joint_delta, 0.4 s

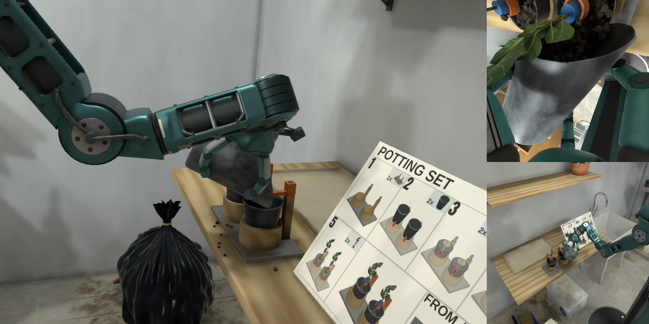R joints 36 30 79 63 -96 132, 521 -119 1057, 5 49 -87, -80 -51 -33, 102, tips 0 -74 150, 46 27 153, -44 25 153. Torso joints 827. Base. Camera -69 -717 1367, 68 66 -32, 71 -70 7

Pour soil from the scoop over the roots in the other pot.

R501500501502499501485t500526502i487492499m510494498 B500500500
